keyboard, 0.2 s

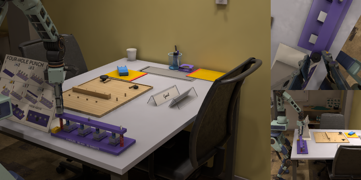R -336 643 1581, 0 100 0, 9 0 -100, 37. Base. Camera 762, -1 34 94, 100 2 0

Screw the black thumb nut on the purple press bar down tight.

> s1 x19
